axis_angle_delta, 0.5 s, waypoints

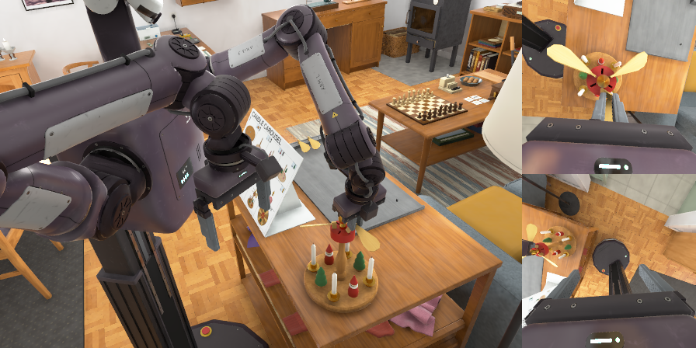R 292 -166 1242, 0 0 -100, -50 -87 0, 110. L 486 89 1025, -4 26 -96, 78 61 13, 11. Base. Camera 462 -595 1651, -23 79 -57, 97 22 -9

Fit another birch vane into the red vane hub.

right position: 0.0 0.0 0.0
left position: -0.7 -0.6 -0.2; rotation: 0.45 -0.88 -0.17 15.8; gripper: 0.9
base: 0.0 0.0 0.0
